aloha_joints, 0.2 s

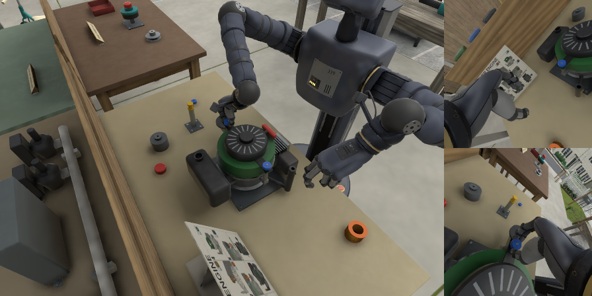R joints 123 9 -121 87 115 -106 163, 501 -113 953, 0 0 -100, -18 -98 0, 19, tips 14 30 124, 24 64 125, 6 65 125, -10 43 56, -22 42 50. L joints 123 67 -95 102 100 -75 13, 521 301 1072, 0 0 -100, -91 42 0, 58, tips 15 -10 125, 24 -83 126, 6 -83 125, -10 -40 66, -22 -39 60. Torso joints 568. Base. Camera 932 451 1639, -37 -53 -76, -78 62 -4
[2.142, 1.167, -1.657, 1.784, 1.749, -1.315, 0.226, 0.60, 0.015, -0.010, 0.125, 0.024, -0.083, 0.126, 0.006, -0.083, 0.125, -0.010, -0.040, 0.066, -0.022, -0.039, 0.060, 2.152, 0.165, -2.118, 1.523, 2.008, -1.850, 2.838, 0.20, 0.014, 0.030, 0.124, 0.024, 0.064, 0.125, 0.006, 0.065, 0.125, -0.010, 0.043, 0.056, -0.022, 0.042, 0.050, 0.568, 0.000, 0.000, 0.000]

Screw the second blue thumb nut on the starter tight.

[2.142, 1.168, -1.657, 1.786, 1.749, -1.314, 0.226, 0.60, 0.015, -0.010, 0.125, 0.024, -0.083, 0.126, 0.006, -0.084, 0.125, -0.010, -0.040, 0.066, -0.022, -0.039, 0.060, 2.150, 0.149, -2.142, 1.479, 2.069, -1.860, 2.900, 0.06, 0.015, 0.031, 0.124, 0.024, 0.063, 0.125, 0.006, 0.064, 0.125, -0.010, 0.043, 0.056, -0.022, 0.042, 0.050, 0.569, 0.000, 0.000, 0.000]
